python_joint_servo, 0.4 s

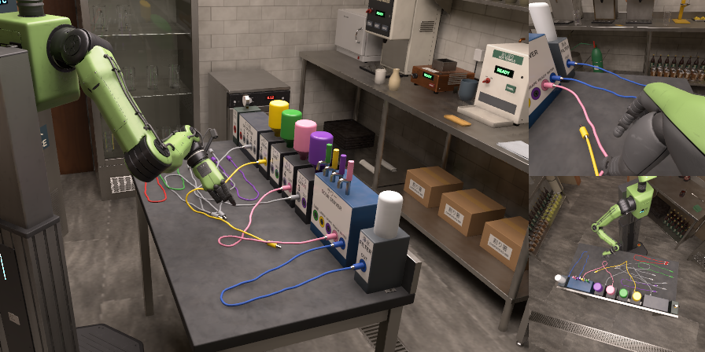R joints -29 49 121 -109 166, 260 -493 133, 38 -40 -83, -72 -69 0, 17, tips 15 24 124, 15 69 126, 6 43 74, -10 40 66. Torso joints 858. Base. Camera -893 -1214 845, 80 43 -42, 48 -87 4
arm.servo_j([-0.503, 0.852, 2.115, -1.908, 2.898])
arm.gripper.move(0.017)
arm.move_thumb(0.015, 0.024, 0.124)
arm.move_index(0.015, 0.069, 0.126)
arm.move_middle(0.006, 0.043, 0.074)
arm.move_ring(-0.010, 0.040, 0.066)
torso.move(0.858)
base.move(0.000, 0.000, 0.000)

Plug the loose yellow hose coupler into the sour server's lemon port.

arm.servo_j([-0.475, 0.850, 2.063, -1.907, 2.896])
arm.move_index(0.014, 0.069, 0.126)
base.move(0.000, 0.000, -0.001)
